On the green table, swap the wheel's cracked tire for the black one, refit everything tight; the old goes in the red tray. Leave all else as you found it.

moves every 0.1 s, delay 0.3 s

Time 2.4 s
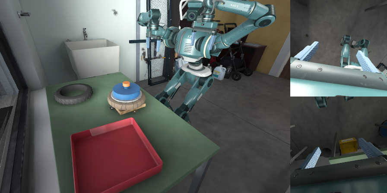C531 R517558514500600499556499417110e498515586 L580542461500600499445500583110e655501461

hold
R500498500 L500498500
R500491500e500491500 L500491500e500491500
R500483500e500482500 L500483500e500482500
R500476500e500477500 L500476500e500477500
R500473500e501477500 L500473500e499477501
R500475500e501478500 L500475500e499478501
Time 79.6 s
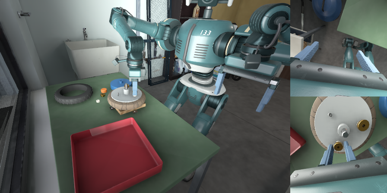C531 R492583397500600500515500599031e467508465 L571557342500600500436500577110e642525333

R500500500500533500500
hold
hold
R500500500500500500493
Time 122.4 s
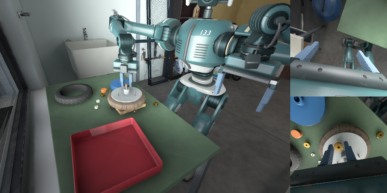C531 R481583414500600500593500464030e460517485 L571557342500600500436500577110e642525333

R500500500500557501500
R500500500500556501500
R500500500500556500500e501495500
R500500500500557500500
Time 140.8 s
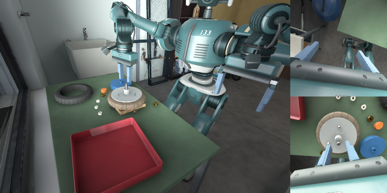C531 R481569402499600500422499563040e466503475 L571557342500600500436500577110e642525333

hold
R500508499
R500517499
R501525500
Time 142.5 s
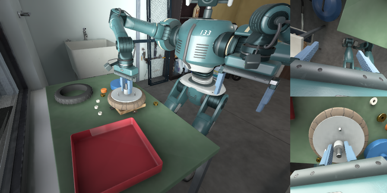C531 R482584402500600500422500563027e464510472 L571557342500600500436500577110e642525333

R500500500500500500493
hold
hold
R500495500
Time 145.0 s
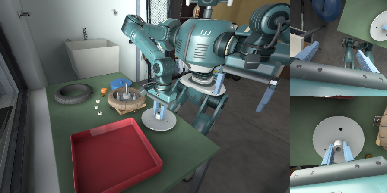C531 R519597370500600500432500573025e487516433 L571557342500600500436500577110e642525333

hold
R500501501500500500513
hold
hold
hold
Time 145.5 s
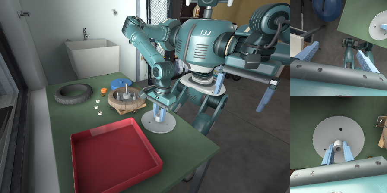C531 R519599370500600500432500573025e487517433 L571557342500600500436500577110e642525333

hold
hold
R500491499 L495501505500503500493
R499481500500500500493 L488502512500508500500
R497470502 L477505523500515500500
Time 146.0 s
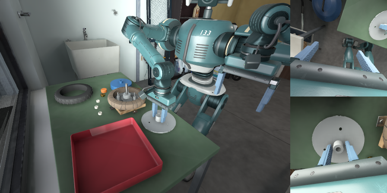C531 R519599371500600500432500573038e487517433 L571557342500600500436500577110e642525333

R493465504502502498493 L468507532500521500493e461491489
R479469512505505494500 L462508538500525500500
R465477520508508490493 L459508540500527501493
R455481525510510488500 L457510542500527500500
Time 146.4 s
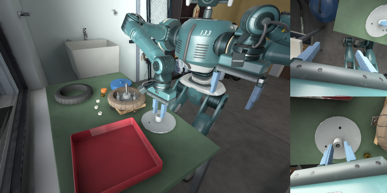C531 R518589371501600500432500574027e486511436 L564558349500600500449500586098e631523329

R452481527510512486500 L457509542500527500493
R450481528510512485500 L457509542500528500500e436495507
R450481529509512484500 L457509542500528501493
R451480528509512484500 L458509541500527501500
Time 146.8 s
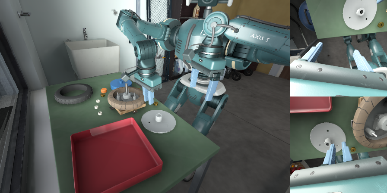C531 R503579379516598511442500581019e476512447 L547562366501600500486500599084e604521327

R451480526508512484500 L458509542501527500493
R458483522506510486500 L458509542501527500500
R466486519505508489500 L458510542500528500493
R479492512503505493500 L458509542500528500500
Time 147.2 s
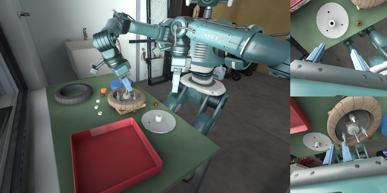C531 R481570391541589519458500591019e469516455 L528566384500600500527500596070e578521334

R492498506 L459509541501527500493e457502537
R502506503501501500500 L462509538501524501500e464502536
R507510502 L468508531500521501493e472502532
R505508501 L479509520500514501500
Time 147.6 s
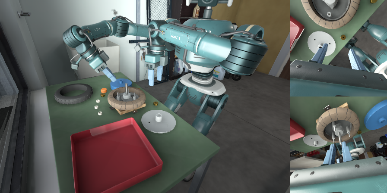C531 R468566398556581518468501595019e468519456 L510570402501600500564500577056e556523349

L489510509500507501494
L496507502
hold
hold
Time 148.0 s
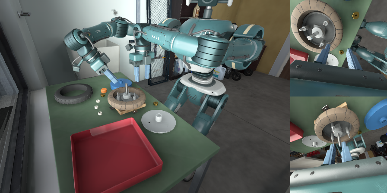C531 R470568398556581519468500595019e467520458 L498574414500600500582500558042e548524358

R505507502 L500506500
R511515504 L500513501
R516524506 L500521502
R519528506 L500527502
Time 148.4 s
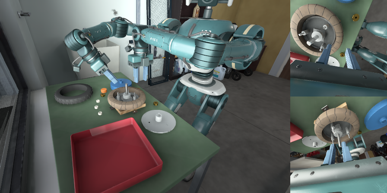C531 R470569398555581519468500595019e467520458 L497575414500600500582500557041e547525359

R518527506 L500528501
R515521505 L500525500
R510514503 L500520500
R505509502 L500515500500500500493
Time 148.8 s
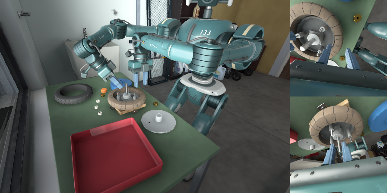C531 R477579401555581519468500595019e465524463 L498585415500600500582500557041e547531359

R504506501 L500508500
R503504501 L500503500500500500493
R502502500 L500500500500500500493
R501501500 L500500500500500500493
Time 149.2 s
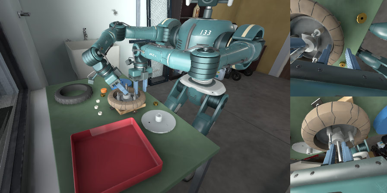C531 R481585402555581519468500595019e464526464 L498593415500600500582500557034e547535359

L500500500500500500493
hold
L500500500500500500493
L500500500500500500504
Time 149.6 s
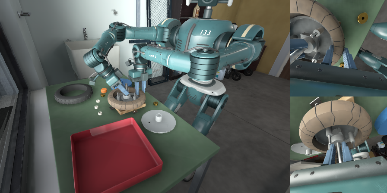C531 R482586402555581519468500595019e464526465 L498593415500600500582500557026e547535359

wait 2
R500503500 L500497500
R500506500 L500493500
R500508500 L500490500
R500511501 L499488500
L498485499
L497484499
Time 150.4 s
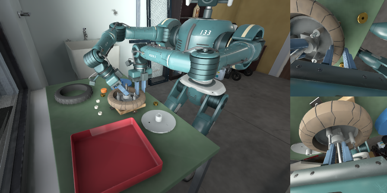C531 R482586402556581519468500595019e464526464 L497592414501600501582499557026e547534359

L496483499
R500511500500500501500 L496483499498500504504e499486499
L496483499
L496485499498500504504
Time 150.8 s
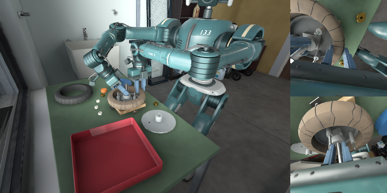C531 R482586402556581519468500595019e464526464 L497589414503600502582496557027e547533359

L497484500
hold
L499491501498501504504
hold
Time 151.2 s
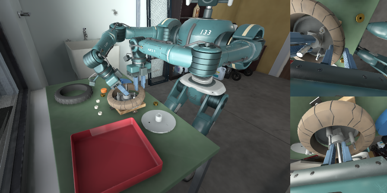C531 R482586402556580519468501595019e464526464 L496585413503600502582497558029e547530359

hold
R500512500 L499491501
R500513500 L498494499500500500504
hold
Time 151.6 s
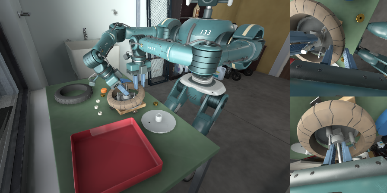C531 R482586402556580519468501595019e464526464 L496583413501600501582499557027e547529359

L498501499
hold
hold
hold
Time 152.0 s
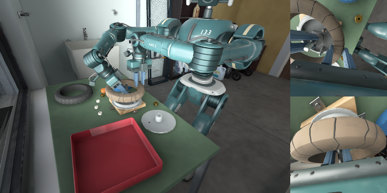C531 R482586402556581519468501595019e464527464 L496581414500600500582500557026e547528359

R500514500
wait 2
R496506499
R491497497
R482479494
R475461492500500502500
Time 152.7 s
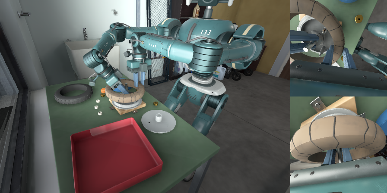C531 R482586402556580519468501595019e464527464 L496581414500600500582500557026e547528359

R464459489498500507500
R454467485496500513500 L500499499
R444475482494500519500 L500493499
R440483482492498524524 L500483500
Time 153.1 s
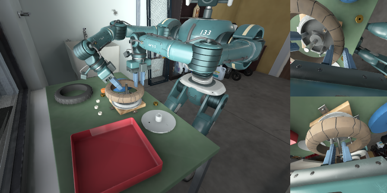C531 R471574399553583518468500595019e466521460 L496581413500600500582500557026e547528359

R442490490491490524500 L500468500
R447496502491479521500 L500459500
R460506519492465514500e489490522 L500462496
R472515533494453508500 L500472489
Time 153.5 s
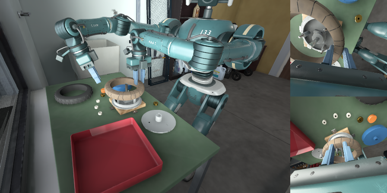C531 R447565392524597509463500593034e472515451 L496574413500600500582500557026e547525359

R481520540496448504500 L499487473e512491486
R486521542496446502500 L498500458
R488521541496446501500 L499509448
R488521541496446500500 L499512443
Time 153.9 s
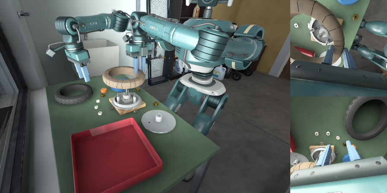C531 R433570404505600508415500553043e465513466 L496562407500600500582500557026e550519357

R488521541496447499500 L498515442
R490519538497450498500 L498516442
R493517527498464499500 L498518442500499500500
R496514514499480499500 L499518442e518507485
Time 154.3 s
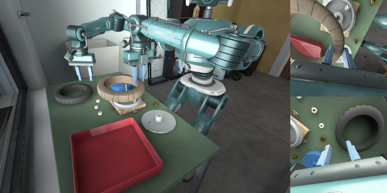C531 R428579421499600502403500476043e460516487 L495567384500600500582500557026e559522346

R498509506500491499500 L499519442
L498517444
L499516447
L499515453
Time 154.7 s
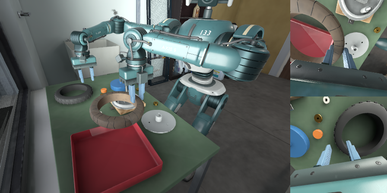C531 R425585429500600500418500443043e460520495 L495575359500600500582500557026e567527340

L499513468
L499510483
L499505494
hold
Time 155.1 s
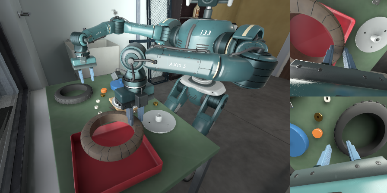C531 R425585429500600500418500443043e460520495 L495582339500600500582500558026e570530338

hold
L500499500
hold
L499502499
L497509496
L496518496
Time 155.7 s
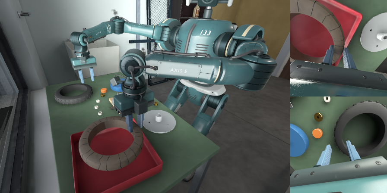C531 R425585429500600500418500443043e460520495 L495583337500600500582500557026e570531338

L498527498
L499527499e499511501
L500520499e501505500
Re500497500 L500512500e500504499
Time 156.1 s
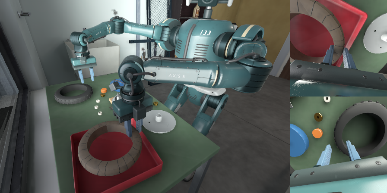C531 R425585429500600500418500443043e460520495 L494590336500600500582500557026e569534339

L500508500
L500506500
L500505500
hold
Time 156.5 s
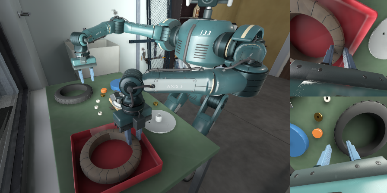C531 R425585429500600500418500443043e460519495 L494596336500600499582501557026e568536339

hold
L501505500501501500510
hold
hold
